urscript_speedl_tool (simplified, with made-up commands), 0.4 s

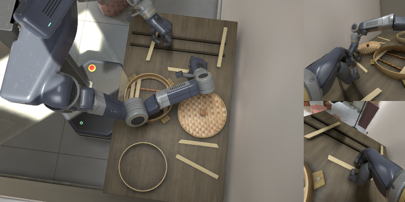R 158 1442 469, -20 98 3, 14 0 99, 12, tips 18 28 106, 17 66 108, 6 43 74, -10 40 66, -22 39 59. L 33 1326 545, 13 86 -49, -81 37 44, 8, tips 18 -30 106, 18 -64 108, 6 -43 74, -10 -40 66, -21 -39 60. Base. Camera 1463, -1 98 22, 100 1 0

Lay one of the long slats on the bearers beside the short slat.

right: speedl(in_tool([-0.010, 0.000, 0.048, 0.00, 0.00, 0.00]), a=5)
right: rq_move(224)
right: set_thumb([0.000, 0.000, 0.000])
right: set_index([0.000, 0.000, 0.000])
right: set_middle([0.000, 0.000, 0.000])
right: set_ring([0.000, 0.000, 0.000])
right: set_little([0.000, 0.000, 0.000])
left: speedl(in_tool([0.000, 0.000, 0.000, 0.00, 0.00, 0.00]), a=5)
left: rq_move(234)
left: set_thumb([0.000, 0.000, 0.000])
left: set_index([0.000, 0.000, 0.000])
left: set_middle([0.000, 0.000, 0.000])
left: set_ring([0.000, 0.000, 0.000])
left: set_little([0.000, 0.000, 0.000])
set_base([0.000, 0.000, 0.000])
